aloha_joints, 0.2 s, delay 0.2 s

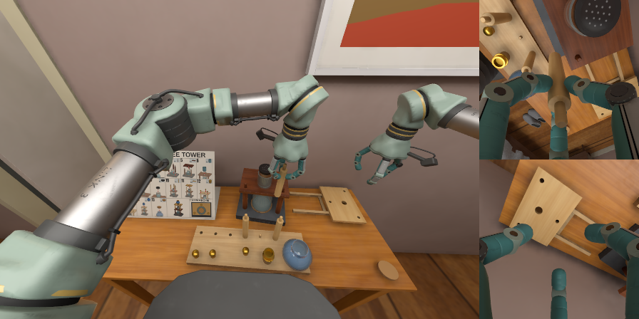R joints 109 57 -104 81 -118 114 75, 527 -428 267, 0 0 -100, -1 100 0, 61, tips 0 -39 146, 33 19 146, -33 19 146. L joints 104 -5 -88 77 -121 114 45, 483 -118 298, 9 0 -100, 100 1 9, 15, tips 0 15 145, 14 -8 145, -14 -8 145. Torso joints 358. Base. Camera 113 1 645, 78 3 -62, 4 -100 0
[1.809, -0.087, -1.528, 1.344, -2.103, 1.997, 0.786, 0.11, 0.000, 0.015, 0.145, 0.014, -0.008, 0.145, -0.014, -0.008, 0.145, 1.895, 0.994, -1.816, 1.412, -2.059, 1.983, 1.309, 0.43, 0.000, -0.039, 0.146, 0.033, 0.019, 0.146, -0.033, 0.019, 0.146, 0.358, 0.000, 0.000, 0.000]

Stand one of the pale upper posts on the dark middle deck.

[1.829, -0.210, -1.566, 1.042, -2.078, 1.980, 0.614, 0.01, 0.000, -0.004, 0.135, -0.010, 0.005, 0.130, 0.010, 0.005, 0.130, 1.896, 0.993, -1.816, 1.414, -2.059, 1.984, 1.311, 0.43, 0.000, -0.038, 0.146, 0.033, 0.019, 0.146, -0.033, 0.019, 0.146, 0.358, 0.000, 0.000, 0.000]
